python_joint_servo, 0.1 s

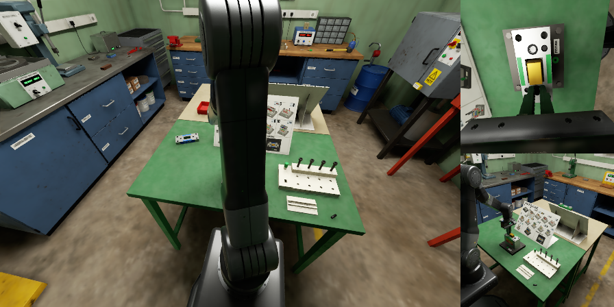R joints -23 27 104 0 49 113, 446 95 985, 1 0 -100, -100 0 -1, 9. Torso joints 494. Base. Camera -89 15 1538, 70 13 -70, 18 -98 0
arm.servo_j([-0.407, 0.467, 1.811, -0.002, 0.857, 1.976])
arm.gripper.move(0.009)
torso.move(0.494)
base.move(0.000, 0.000, 0.000)

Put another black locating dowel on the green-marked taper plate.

arm.servo_j([-0.407, 0.470, 1.812, -0.001, 0.855, 1.974])
arm.gripper.move(0.023)
